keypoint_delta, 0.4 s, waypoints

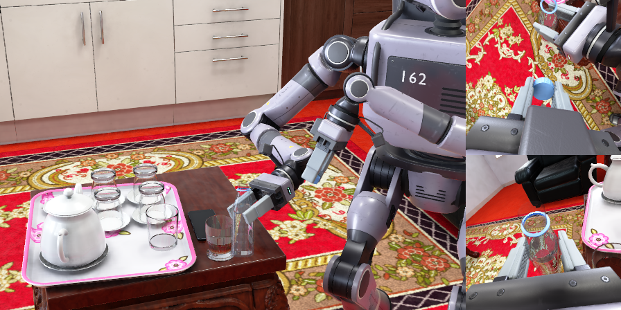R 25 746 1364, -72 30 -63, -59 21 78, 47. L 175 643 1348, -43 89 -16, 41 35 84, 32. Camera 908, 0 41 91, 100 -1 0

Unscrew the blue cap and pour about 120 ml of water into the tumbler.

R463487498478515524510537524 L500500499497496492505503509
